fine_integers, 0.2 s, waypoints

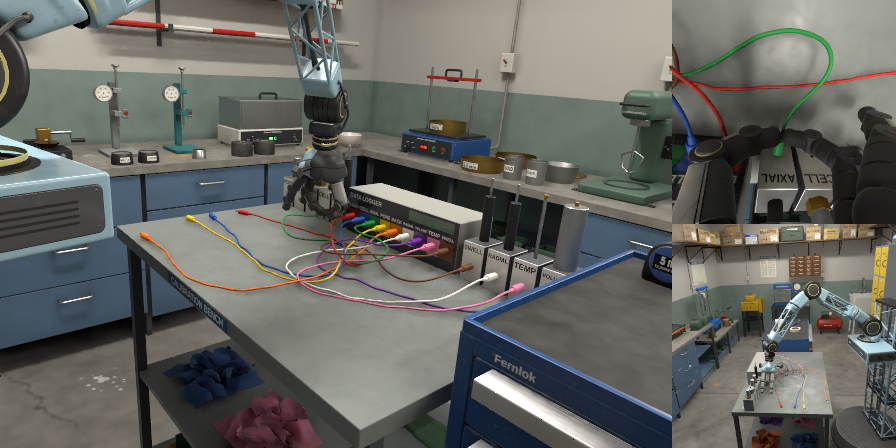R 825 124 885, 14 9 -99, 6 99 10, 0, tips 0 -15 159, 30 103 172, 0 8 160, -30 104 171. Base. Camera -106 -686 1242, 74 61 -29, 65 -76 6
82483,12428,88464,949,30012,1495,0,0,-1510,15871,3034,10310,17213,0,754,15961,-3034,10352,17146,0,0,0

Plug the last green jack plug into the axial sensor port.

83240,12332,88565,958,30044,1478,0,0,-966,15526,3034,9712,17512,0,-45,15562,-3034,9743,17450,12,0,5
